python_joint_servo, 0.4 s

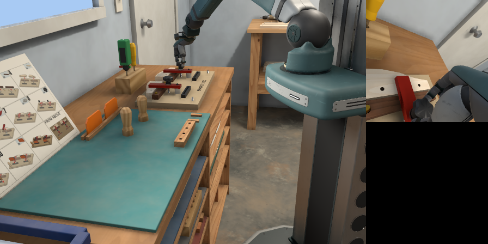R joints 77 56 69 16 2, 248 -714 890, 1 -1 -100, 20 -98 1, 19, tips 15 23 125, 15 71 126, 6 44 70. Torso joints 637. Base. Camera 671 857 1284, -24 -89 -39, -96 27 -3
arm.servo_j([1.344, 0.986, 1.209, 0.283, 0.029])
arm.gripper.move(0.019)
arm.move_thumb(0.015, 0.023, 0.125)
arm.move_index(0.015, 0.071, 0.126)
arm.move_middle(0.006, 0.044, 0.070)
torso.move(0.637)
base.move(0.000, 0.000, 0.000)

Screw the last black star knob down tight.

arm.servo_j([1.344, 0.986, 1.208, 0.288, 0.029])
arm.gripper.move(0.025)
arm.move_thumb(0.009, 0.020, 0.124)
arm.move_index(0.021, 0.075, 0.126)
arm.move_middle(0.006, 0.044, 0.069)
